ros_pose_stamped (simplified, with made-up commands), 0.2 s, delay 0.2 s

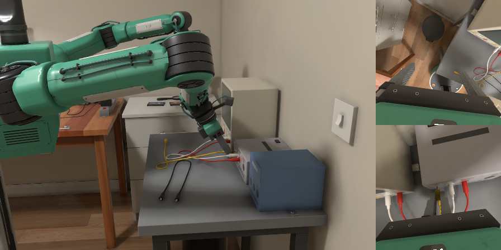R 649 -153 52, 49 -14 -86, -28 -96 0, 10. L 638 255 252, 0 0 -100, 0 -100 0, 110. Base. Camera 190 -1093 470, 31 90 -30, 94 -33 -2
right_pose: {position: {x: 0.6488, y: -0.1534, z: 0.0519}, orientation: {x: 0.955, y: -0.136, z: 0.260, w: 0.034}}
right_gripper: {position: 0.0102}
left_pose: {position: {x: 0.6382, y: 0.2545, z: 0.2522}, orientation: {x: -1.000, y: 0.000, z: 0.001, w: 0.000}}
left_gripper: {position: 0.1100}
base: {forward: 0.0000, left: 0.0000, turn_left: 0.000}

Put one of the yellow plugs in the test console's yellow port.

right_pose: {position: {x: 0.6680, y: -0.1596, z: 0.0544}, orientation: {x: 0.955, y: -0.135, z: 0.262, w: 0.038}}
right_gripper: {position: 0.0002}
left_pose: {position: {x: 0.6381, y: 0.2547, z: 0.2523}, orientation: {x: -1.000, y: 0.000, z: 0.001, w: 0.000}}
